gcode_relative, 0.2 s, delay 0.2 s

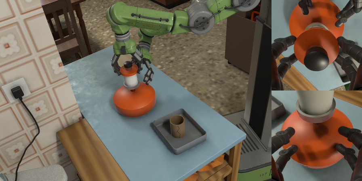R 620 17 98, 46 71 -54, 84 -55 -1, 75, tips 19 -45 146, 18 45 147, -18 45 147, -18 -46 147. L 654 70 204, 0 0 -100, -97 26 0, 68, tips 19 41 147, 18 -43 147, -18 -42 147, -18 41 147. Base. Camera 762 1087 900, -9 -78 -62, -96 23 -14

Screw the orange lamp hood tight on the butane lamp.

T1 G91 G1 X0.0 Y0.0 Z0.0 A0.0 B0.0 C0.0 S75.0
T2 G91 G1 X0.0 Y0.0 Z0.0 A0.0 B0.0 C-24.0 S51.9
T2 M100 (thumb) 0.0 -1.8 -0.1
T2 M100 (index) 0.0 2.1 -0.5
T2 M100 (middle) 0.0 2.5 -0.5
T2 M100 (ring) 0.0 -2.3 -0.5
